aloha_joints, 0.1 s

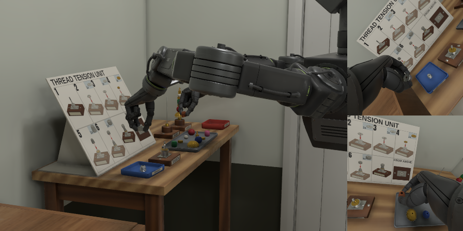R joints 89 35 -85 108 54 -66 99, 563 -11 129, 8 48 -87, 99 -16 0, 5, tips 13 27 104, 13 51 105, 6 38 53, -9 36 47, -18 35 43. L joints 128 71 -122 118 75 -62 50, 508 297 138, 0 0 -100, -100 2 0, 14, tips 13 -27 104, 20 -54 105, 5 -53 104, -8 -36 47, -18 -35 43. Torso joints 645. Base. Camera -281 1354 409, 54 -83 -18, -84 -54 0
[2.235, 1.233, -2.134, 2.061, 1.305, -1.082, 0.876, 0.17, 0.013, -0.027, 0.104, 0.020, -0.054, 0.105, 0.005, -0.053, 0.104, -0.008, -0.036, 0.047, -0.018, -0.035, 0.043, 1.554, 0.609, -1.475, 1.890, 0.942, -1.152, 1.723, 0.06, 0.013, 0.027, 0.104, 0.013, 0.051, 0.105, 0.006, 0.038, 0.053, -0.009, 0.036, 0.047, -0.018, 0.035, 0.043, 0.645, 0.000, 0.000, 0.000]

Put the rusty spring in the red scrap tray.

[2.234, 1.233, -2.135, 2.062, 1.302, -1.081, 0.878, 0.00, 0.015, -0.043, 0.099, 0.018, -0.045, 0.102, 0.005, -0.047, 0.102, -0.009, -0.035, 0.047, -0.018, -0.035, 0.043, 1.588, 0.743, -1.478, 1.903, 0.994, -1.193, 1.662, 0.00, 0.014, 0.037, 0.101, 0.015, 0.041, 0.101, 0.006, 0.037, 0.053, -0.009, 0.036, 0.047, -0.018, 0.035, 0.043, 0.646, 0.000, 0.000, 0.000]
